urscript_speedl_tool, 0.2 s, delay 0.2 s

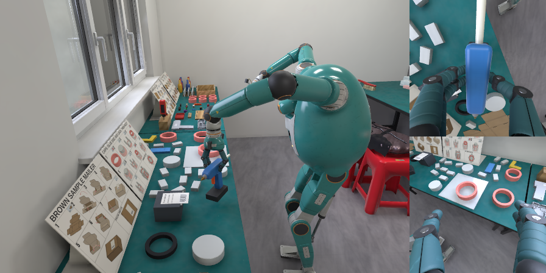R 213 486 1722, -70 61 -35, -45 0 89, 126, tips 0 -75 146, 12 74 147, -12 74 147. L 21 572 1018, 2 100 -2, 85 -2 -52, 30, tips 0 23 145, 12 -24 147, -12 -24 147. Base. Camera 761, -2 39 92, 100 4 0

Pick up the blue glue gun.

speedl(in_tool([0.000, 0.000, 0.000, 0.00, 0.00, 0.00]), a=5) # right
rq_move(0) # right
set_thumb([0.000, 0.000, 0.000]) # right
set_index([0.000, 0.000, 0.000]) # right
set_middle([0.000, 0.000, 0.000]) # right
speedl(in_tool([0.015, -0.033, -0.006, 0.00, 0.01, 1.64]), a=5) # left
rq_move(225) # left
set_thumb([0.000, 0.000, 0.000]) # left
set_index([0.000, 0.000, 0.000]) # left
set_middle([0.000, 0.000, 0.000]) # left
set_base([0.000, 0.000, 0.00])
